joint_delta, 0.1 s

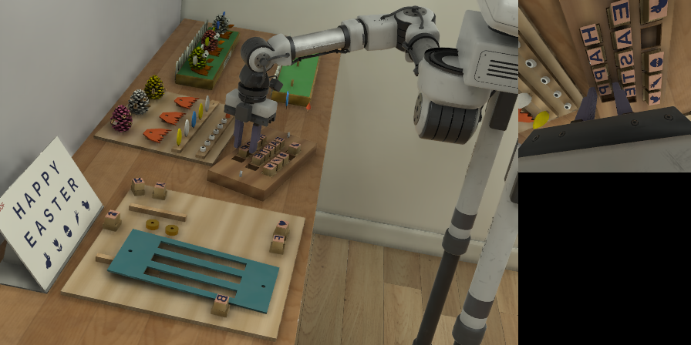R joints 86 98 -101 113 -87 77 134, 632 -232 855, 0 0 -100, -95 32 0, 30. Torso joints 633. Base. Camera 466 1363 1661, 7 -88 -48, -98 -15 13

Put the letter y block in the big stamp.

R480520527499530520504500 B500500500
